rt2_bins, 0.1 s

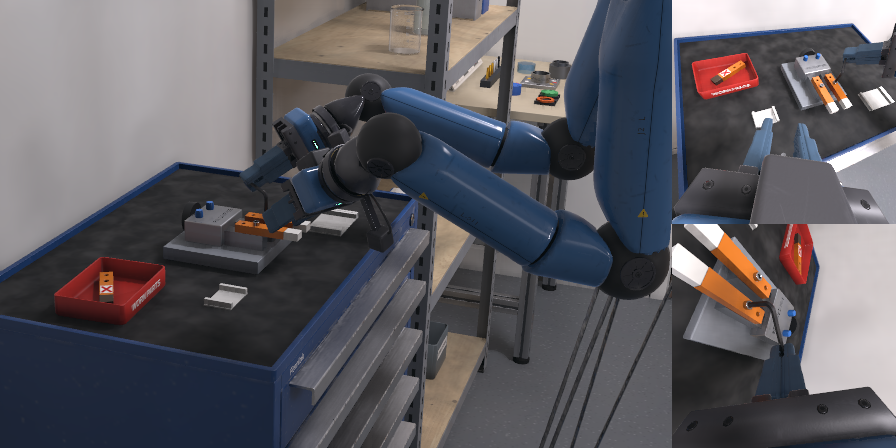R 617 -17 96, 64 57 -51, 36 37 86, 4. L 478 216 136, 69 -38 -62, -48 -88 0, 30. Base. Camera 19 1482 639, 28 -89 -35, -95 -31 4

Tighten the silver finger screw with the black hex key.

0 128 128 128 128 128 128 254 128 128 128 128 128 128 173 128 128 128
